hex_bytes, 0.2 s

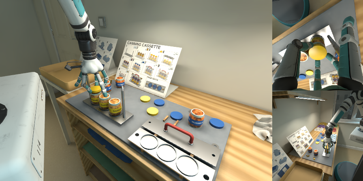R -206 320 611, 1 100 0, 53 -1 85, 52, tips 0 -33 147, 100 -32 140, 20 28 147, -20 28 147, -98 -32 141. Base. Camera 1252, 0 48 88, 100 1 0

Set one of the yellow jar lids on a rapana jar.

7FF7F0884800800800C30800800800800800800800800800800800800800800800800800800
